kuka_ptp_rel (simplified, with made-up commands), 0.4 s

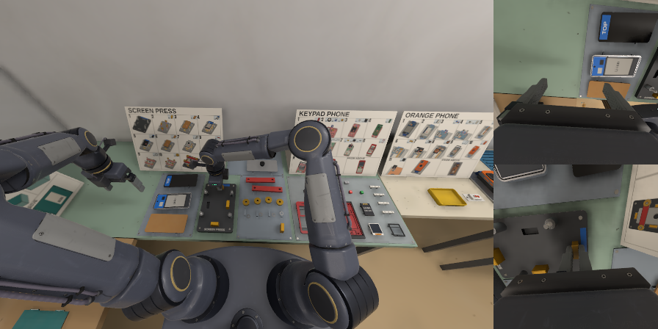R joints -21 66 35 81 -52 66 -15, 421 136 29, 0 1 -100, 100 0 0, 11. L joints 18 6 -17 103 -17 61 -28, 335 456 143, 0 0 -100, 0 -100 0, 110. Torso joints 481. Base. Camera 48 5 664, 62 2 -79, 3 -100 0

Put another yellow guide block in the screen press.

R: PTP_REL {A1 -0.19, A2 -0.26, A3 -0.16, A4 0.35, A5 -0.28, A6 -0.27, A7 0.39}
R: GRIP(23.7)
